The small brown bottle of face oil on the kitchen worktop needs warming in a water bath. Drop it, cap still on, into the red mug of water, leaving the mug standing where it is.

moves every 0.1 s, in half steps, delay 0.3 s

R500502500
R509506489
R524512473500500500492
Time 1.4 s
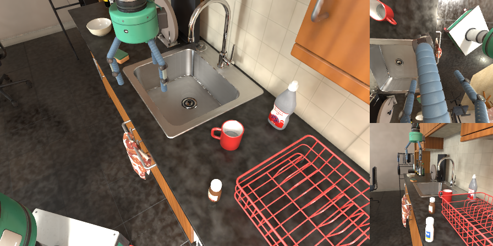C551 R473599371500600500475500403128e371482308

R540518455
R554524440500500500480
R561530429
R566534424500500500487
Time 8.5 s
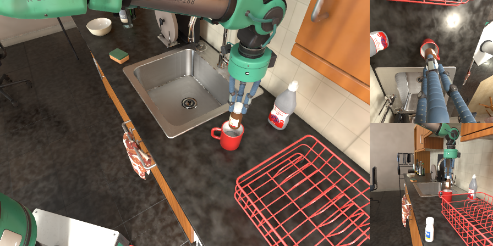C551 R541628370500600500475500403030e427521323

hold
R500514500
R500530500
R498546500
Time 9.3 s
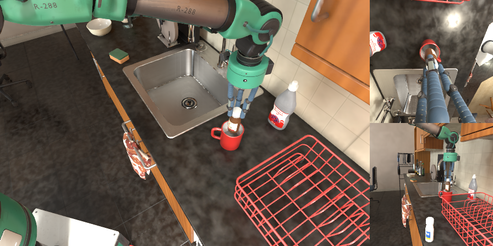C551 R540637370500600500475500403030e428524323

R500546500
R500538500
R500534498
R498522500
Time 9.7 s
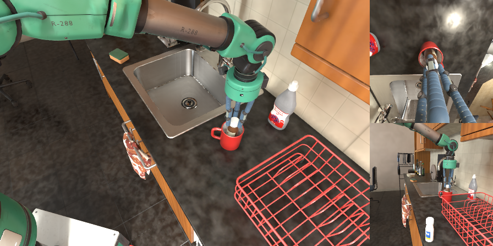C551 R541649370500600500475500403030e431529324

R498514500
hold
hold
hold
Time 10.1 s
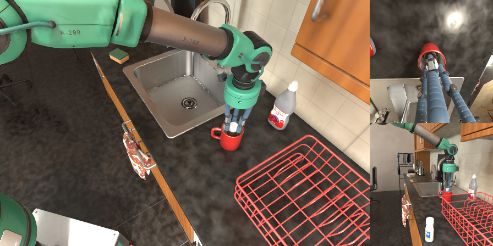C551 R540654370500600500475500403030e432531325

hold
hold
R500502500500500500510
hold
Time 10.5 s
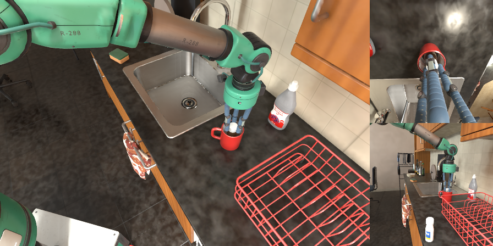C551 R540654370500600500475500403030e432531325

hold
hold
hold
hold
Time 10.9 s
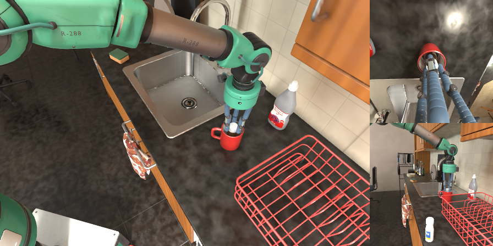C551 R541654370500600500475500403032e432531325

R500500500
R500486500
R498468500500500500510
R496446498
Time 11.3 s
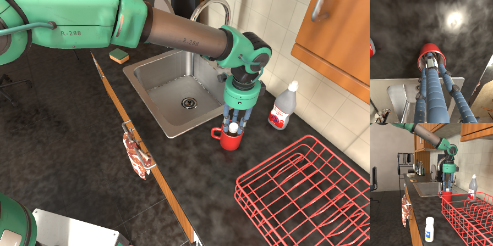C551 R541654370500600500475500403040e432531325

R491434495500500500536
R473424489
R454422480500500500531
R440434477
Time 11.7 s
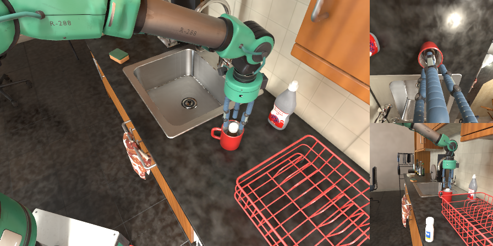C551 R540643369500600500475500403066e429525323

R439454474500500502522
R444470477
R456478480
R475490489
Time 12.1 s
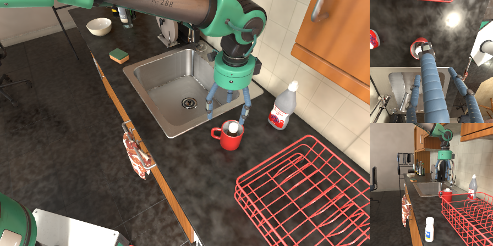C551 R528629365501600500475501403108e417511318

hold
R500504500
hold
hold
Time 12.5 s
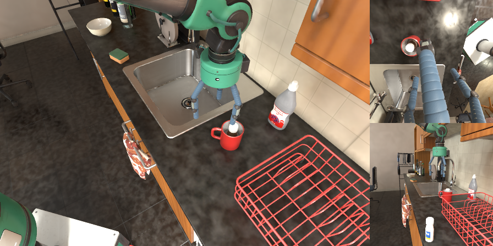C551 R522625362501600500475500403110e412506316

hold
hold
hold
hold
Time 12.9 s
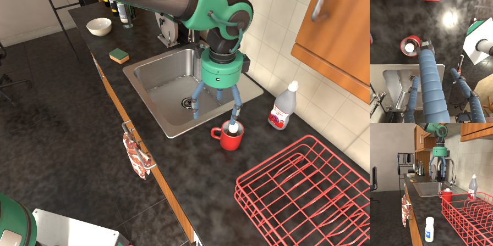C551 R522625362500600500475500403110e412506316

hold
hold
hold
hold
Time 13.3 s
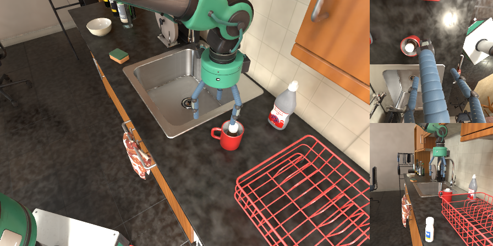C551 R522625362500600500475500403110e412506316

hold
hold
hold
hold
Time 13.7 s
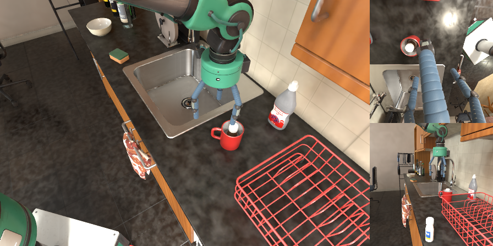C551 R522625362500600500475500403110e412506316

done
